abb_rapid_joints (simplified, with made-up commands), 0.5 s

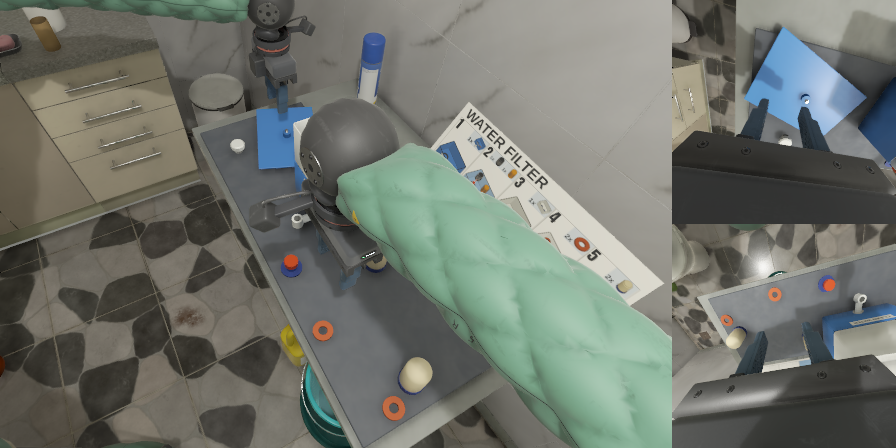R joints 113 37 -100 121 -73 84 -84, 612 -51 192, 0 0 -100, 25 97 0, 49. L joints 103 52 -105 94 97 -84 25, 837 357 87, 0 0 -100, -26 -97 0, 42. Torso joints 445. Camera 410 -225 664, 42 38 -82, 72 -69 5
T_ROB_R: MoveAbsJ [112.7,37.2,-100.0,121.0,-73.2,83.9,-83.9], v10, fine, tool0;
T_ROB_R: g_MoveTo 49.0;
T_ROB_L: MoveAbsJ [103.0,52.3,-105.4,93.9,97.0,-84.0,25.3], v10, fine, tool0;
T_ROB_L: g_MoveTo 42.3;
Set_torso [445.4];

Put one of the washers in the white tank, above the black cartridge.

T_ROB_R: MoveAbsJ [107.5,38.6,-104.7,126.3,-81.4,78.9,-80.0], v200, fine, tool0;
T_ROB_L: MoveAbsJ [103.0,52.2,-105.4,93.8,97.0,-84.0,25.3], v10, fine, tool0;
